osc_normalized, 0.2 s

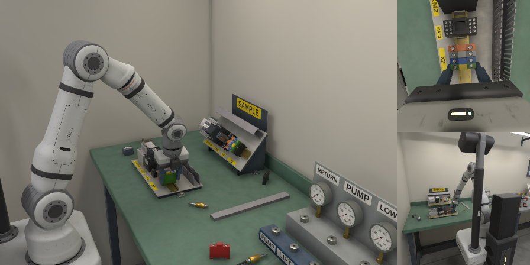R 478 149 923, 0 27 -96, 100 -1 0, 53. Base. Camera 24 -1026 1595, 41 84 -37, 90 -44 -1

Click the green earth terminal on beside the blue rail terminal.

[0.000, -0.003, 0.000, 0.000, 0.000, 0.000, -0.23, 0.000, 0.000, 0.000]
